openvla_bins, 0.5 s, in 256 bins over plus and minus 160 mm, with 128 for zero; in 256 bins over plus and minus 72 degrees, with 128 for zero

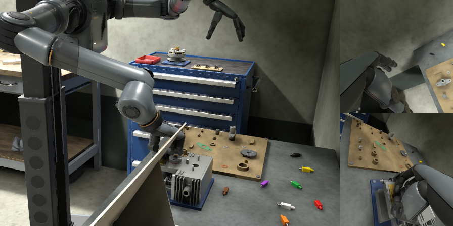R -11 129 1026, -3 93 36, 83 -18 53, 0, tips 17 36 107, 25 57 109, 6 44 70, -13 40 62. L 204 -283 1373, -5 95 32, -99 -7 7, 96, tips 17 13 122, 29 -106 123, 6 -107 125, -18 -107 121. Base. Camera 522, 4 -95 -32

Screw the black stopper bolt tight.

128 127 128 128 128 128 7 127 121 130 129 135 131 128 128 129 128 128 129 128 128 128 128 128 128 255 128 128 128 128 128 128 128 128 128 128 128 128 128 128 128
